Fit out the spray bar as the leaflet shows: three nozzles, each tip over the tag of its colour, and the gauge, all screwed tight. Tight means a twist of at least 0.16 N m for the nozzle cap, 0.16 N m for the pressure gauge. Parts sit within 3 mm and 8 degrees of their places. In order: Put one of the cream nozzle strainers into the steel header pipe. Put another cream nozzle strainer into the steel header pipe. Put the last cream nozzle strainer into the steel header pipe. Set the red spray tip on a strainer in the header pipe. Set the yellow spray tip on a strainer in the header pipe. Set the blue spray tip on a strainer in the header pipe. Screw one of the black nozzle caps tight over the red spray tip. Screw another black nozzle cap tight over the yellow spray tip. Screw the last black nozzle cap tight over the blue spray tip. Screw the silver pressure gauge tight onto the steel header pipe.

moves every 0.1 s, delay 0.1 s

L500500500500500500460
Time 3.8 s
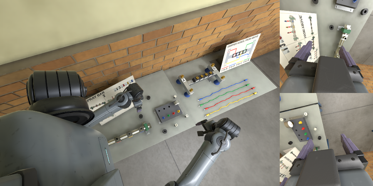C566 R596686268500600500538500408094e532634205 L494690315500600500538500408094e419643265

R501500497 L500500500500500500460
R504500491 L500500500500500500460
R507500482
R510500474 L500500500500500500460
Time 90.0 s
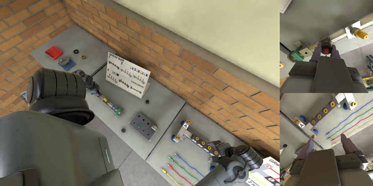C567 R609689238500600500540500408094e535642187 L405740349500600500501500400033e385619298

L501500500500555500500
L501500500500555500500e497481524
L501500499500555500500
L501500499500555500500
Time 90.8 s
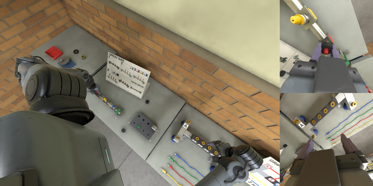C567 R609689238500600500540500408094e535642187 L405740349500600500400500503033e385604319

L501500499500555500500
L501500499500555500500
L501500499500553500500
L500500499500544501500
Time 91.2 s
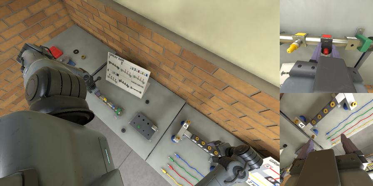C567 R609689238500600500540500408094e535642187 L405740349501600501436500577033e391598329

L500500499500533501514
L500500499500518501500
hold
hold
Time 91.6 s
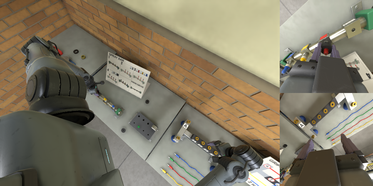C567 R609688238500600500540500408094e535642187 L405740349501600500483500598033e395596335

L500500501500500500500
L500500501500500500500
hold
hold
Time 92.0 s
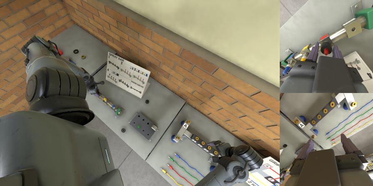C567 R609688238500600500540500408094e535642187 L405740349500600500483500599047e395596335

L500500500500487500500e494503493
L500500500500472500500
L499500499500459500500
L501500501500450500500
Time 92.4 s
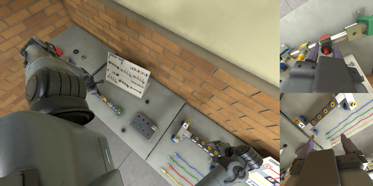C567 R609689238500600500540500408094e535642187 L405740349500600500463500593047e393597332

L500500501500446500500e486511479
L500500500500445500500
L499501500500445500500
L500501500500445500500e490517472
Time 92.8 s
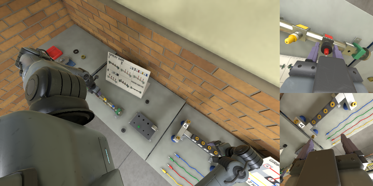C567 R609688238500600500540500408094e535642187 L405740349500600500407500537047e387601323

L500500500500445500500
L500500500500445500500
L500500500500446500500
L501500500500445500500
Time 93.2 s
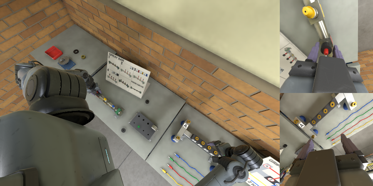C567 R609689238500600500540500408094e535642187 L405740349500600500411501454047e384609311

L500500500499445500500e502523472
L500501500500446500500
L500501500500445500500
L500500500500445500500
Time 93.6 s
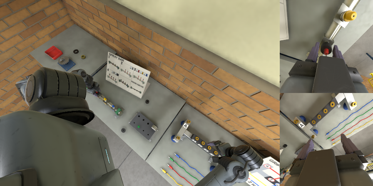C567 R609688238500600500540500408094e535642187 L405740349500600500487500401047e385620296

L500500500500446500500
L500501500500445500500
L501500501500445500500
L501500500499446500500
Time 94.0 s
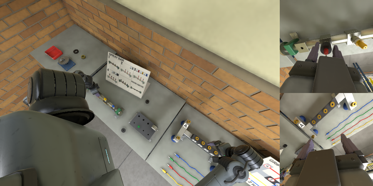C567 R609688238500600500540500408094e535642187 L405740349500600501558500419047e390627289

L500500500499445500500
L500500500500445500500e525522482
L500501500500445500500
L500501500500445501500
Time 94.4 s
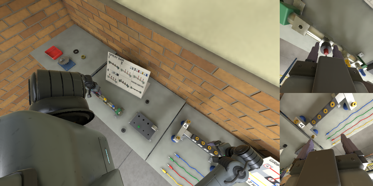C567 R609688238500600500540500408094e535642187 L405739349501600500600499491047e399637281

L500500501500446501500
L500500500500446500500
L500500500500445500500
L500500500500445500500
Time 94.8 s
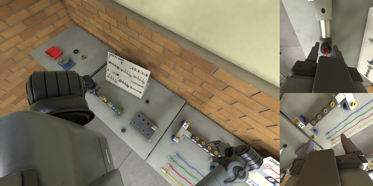C567 R609688238500600500540500408094e535642187 L405740349501600500565500576047e416647275

L500500500500445501500
L500500500500446501500
L501500501500446501500
L500500501500445501500
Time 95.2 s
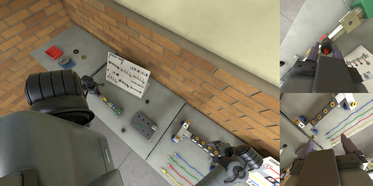C567 R609688238500600500540500408094e535642187 L405740349501600500496500600047e428651273

L500500501500445501500
L500500501500448501500e523503501
L500499501501457501500
L499499501501467501479
